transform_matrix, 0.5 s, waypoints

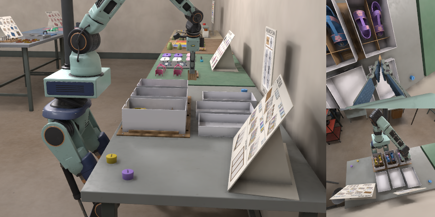R 484 270 180, 0 34 -94, 0 94 34, 6. Base. Camera 489 -1553 524, -8 95 -29, 100 8 0
matrix: -1.000 0.003 -0.005 0.484 0.001 0.939 0.343 0.270 0.005 0.343 -0.939 0.180; gripper: 0.006
base: 0.000 0.000 0.000

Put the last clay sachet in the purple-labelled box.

matrix: -1.000 0.002 -0.009 0.434 -0.001 0.934 0.357 0.353 0.009 0.357 -0.934 0.180
